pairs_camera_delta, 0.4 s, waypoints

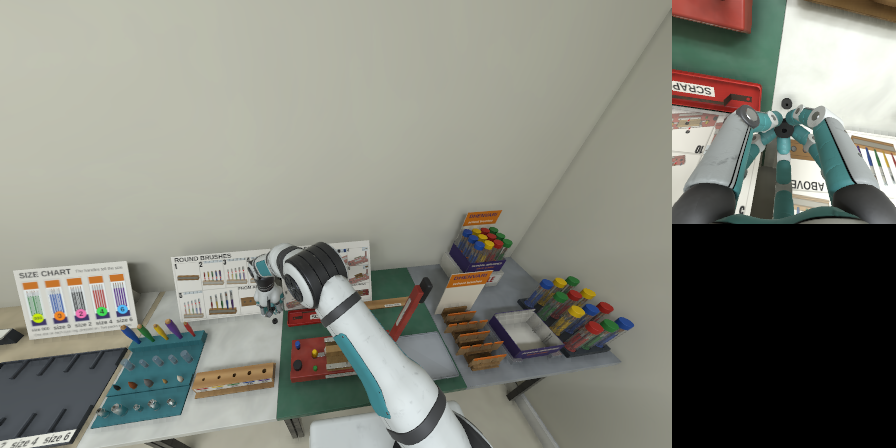R -259 348 917, -1 80 60, -80 -36 47, 18, tips 0 -17 146, 17 -6 147, 10 14 146, -11 14 146, -16 -5 146. Base. Camera 957, 0 -80 -60

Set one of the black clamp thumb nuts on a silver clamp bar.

position x=+90 y=+18 z=-24 rotation rx=-0.1 ry=-33.0 rz=-24.8 grip=-15 thumb thumb_x=+0 thumb_y=+12 thumb_z=-6 index index_x=-17 index_y=+8 index_z=-10 middle middle_x=-11 middle_y=-15 middle_z=-11 ring ring_x=+12 ring_y=-14 ring_z=-10 little little_x=+18 little_y=+3 little_z=-10 | base forward=+0 left=+0 turn_left=+0.0
